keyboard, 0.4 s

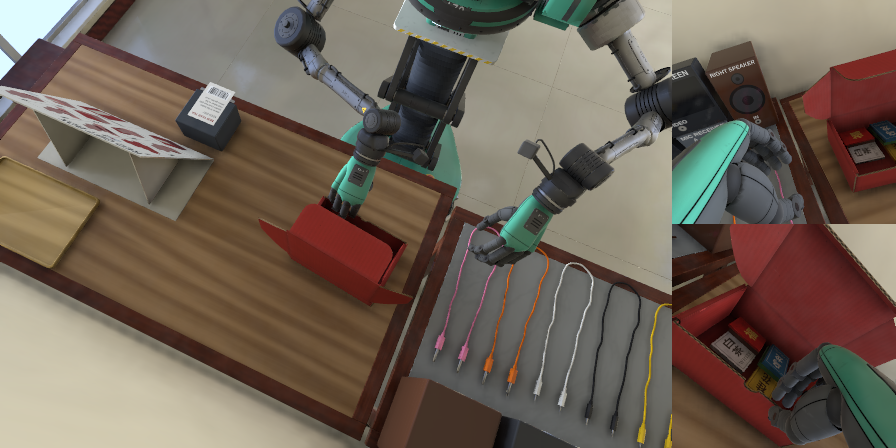R 65 879 350, -10 99 -9, -43 -12 -90, 6, tips 16 35 124, 20 56 125, 4 55 124, -13 53 122, -28 53 110. L 308 758 245, -39 92 10, 38 6 92, 36, tips 15 -22 124, 21 -72 125, 4 -73 125, -12 -73 122, -27 -75 109. Base. Camera 975, 3 94 34, 100 -3 0

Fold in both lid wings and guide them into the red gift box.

R> a54 r41 w31 k5 e2 l12 z31 thumb 0 -10 0 index 0 13 0 middle 0 13 1 ring 0 16 0 little 1 17 0 L> a17 r1 s31 i3 e1 j6
